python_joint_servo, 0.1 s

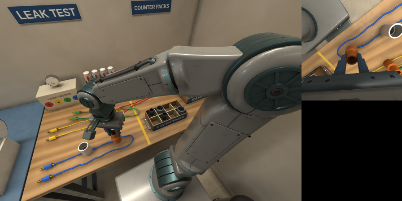R joints -74 -18 -31 133 -10 64 80, 277 153 106, -1 -1 -100, 53 85 -1, 27. Torso joints 384. Base. Head -26 46. Camera -3 115 547, 63 -30 -72, -43 -90 0
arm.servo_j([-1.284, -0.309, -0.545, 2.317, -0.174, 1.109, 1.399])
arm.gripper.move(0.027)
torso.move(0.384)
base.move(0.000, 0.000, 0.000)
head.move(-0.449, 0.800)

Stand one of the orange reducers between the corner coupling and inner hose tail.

arm.servo_j([-1.219, -0.420, -0.540, 2.290, -0.220, 1.236, 1.380])
arm.gripper.move(0.000)
head.move(-0.451, 0.800)
